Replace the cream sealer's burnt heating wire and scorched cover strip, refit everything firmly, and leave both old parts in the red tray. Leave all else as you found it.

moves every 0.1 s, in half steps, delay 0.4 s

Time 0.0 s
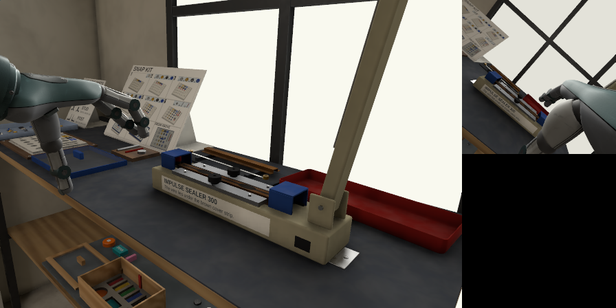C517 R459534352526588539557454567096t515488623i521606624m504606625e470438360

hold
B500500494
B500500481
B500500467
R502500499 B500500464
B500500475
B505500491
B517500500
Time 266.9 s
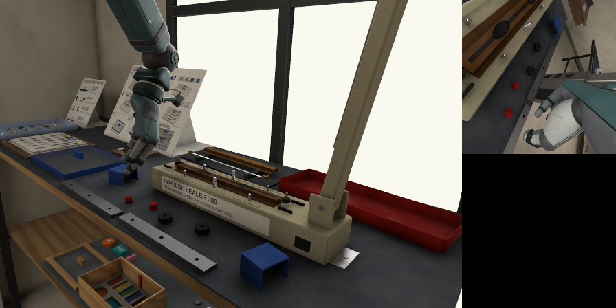C517 R447559413446584499537522410016t515525624i515569625m506544574e438448375

hold
hold
R500506500498504497500
R498510501494508494500
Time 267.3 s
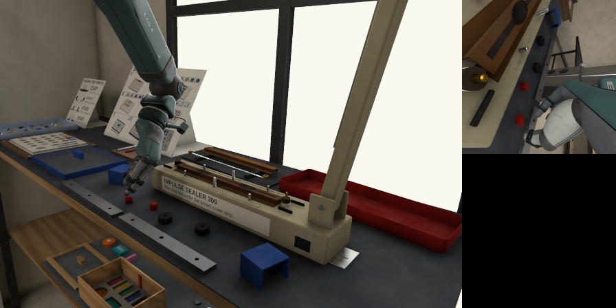C517 R447569413446584492533512406016t515525624i515569625m506544574e440460381

R498514501491508494500
R498514501493508493500
R500516500494508494500
R500518500495506496500
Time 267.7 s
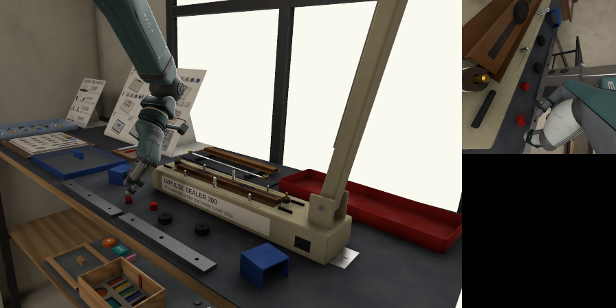C517 R447570413447584492532511406016t515525624i515569625m506544574e440460381

R498520501
R498518501
R500510500
hold
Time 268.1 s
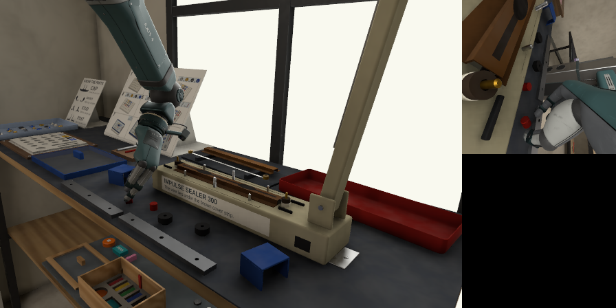C517 R447573413450586490527504404016t515525624i515569625m506544574e440464383

hold
Rt500506500i500495500
hold
hold
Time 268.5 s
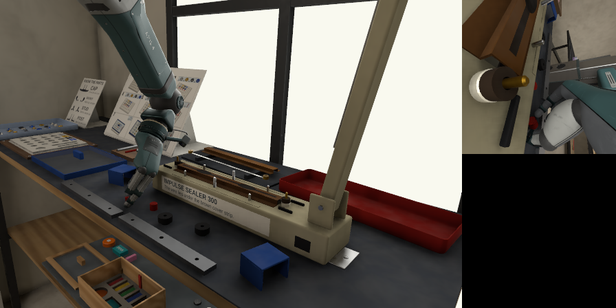C517 R447576413451586489526503403016t515525624i515569625m506544574e440467384

Rt500505500i501493500
Rt500504500
R500502500502500499500t500504500i501493500
Rt500504500i501491499
Rt500505500i501491499
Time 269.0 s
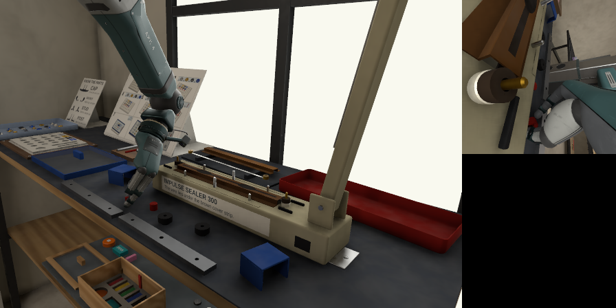C517 R447576413451586489526503403010t515531624i515566626m506544574e440467384

R499504503t500503499i501493498
Rt500507498i501491497m500500498
Rt501509496i502488495m500500497
Ri502488496m500500497
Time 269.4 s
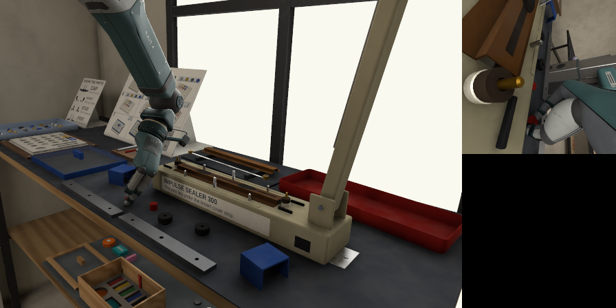C517 R447576413451587490525503403004t515534625i515563627m506544574e440467384

Rt501510497i502488497m500500497
R503502501m500500497
Rm500500497
R503504501500500500500
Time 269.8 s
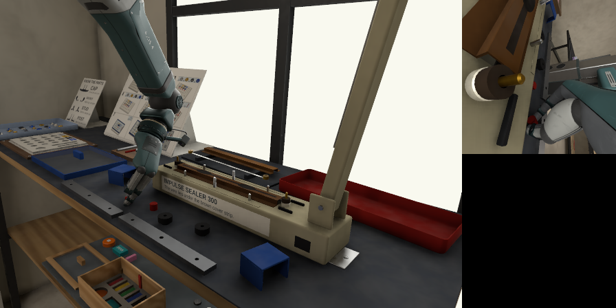C517 R447576413451587490526503403002t515535625i515561626m507544572e440467384

Rm500500497
hold
R500494500
R500480500m500500497
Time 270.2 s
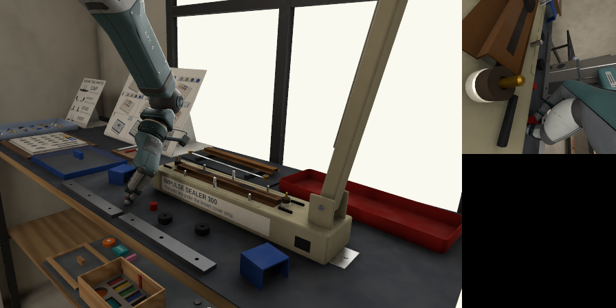C517 R447576413451587490525503403002t516535625i515560626m507544569e440467384

R500462500t500509497i501491497
R499452498503500501500t500506498i501494498
R499456498508496502500i501495498m500500501
R500470500517492501500m500500502
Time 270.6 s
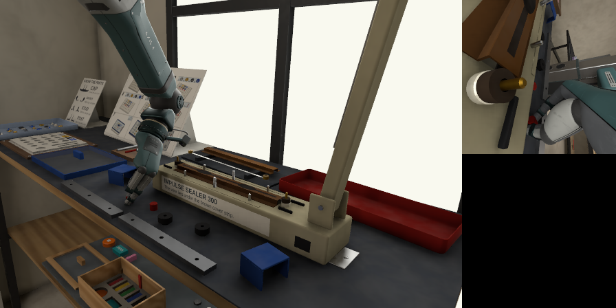C517 R447576413451587490525503403002t516534625i516559626m507544566e440467384

R502486499523490502500m500500503
R501496497525488503500
R501498497527486502500
R499500498529486500500
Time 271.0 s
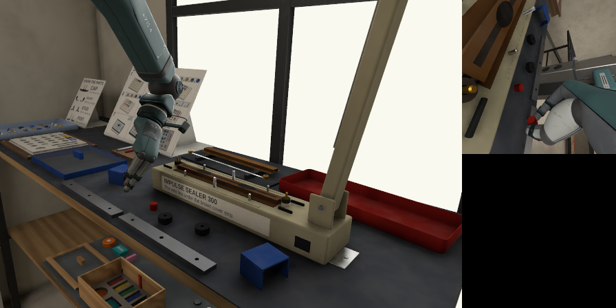C517 R447567413451587492526506404003t516534625i516560626m507544564e439459381

R501500497528486499500m500500501
R502500499528486499500
R500500500527486497500
R499500498527484497500
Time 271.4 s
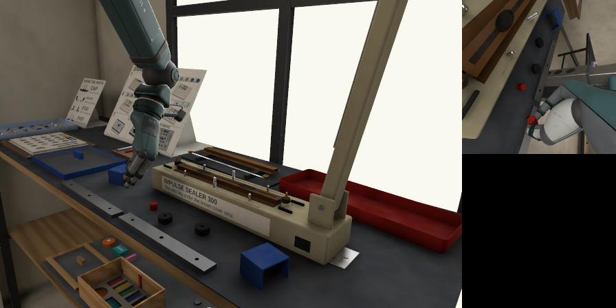C517 R447566413450586503534523409003t516534624i516560626m507544567e438450376

R501500497527484497500
R502500499526484495500
R500500500526484495500
R500500500525484494500
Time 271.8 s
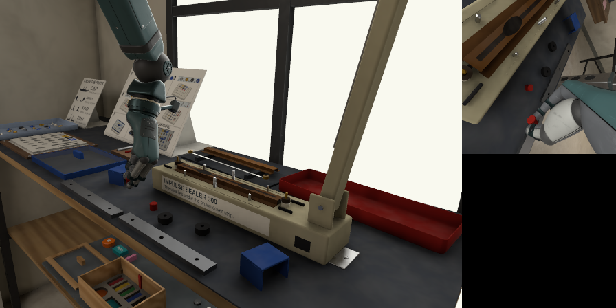C517 R448566413450585516544541420003t516534624i516560626m507544568e437442371

R501500497526484493500
R501502497525484491500
R501502497525484491500
R500500500524484489500
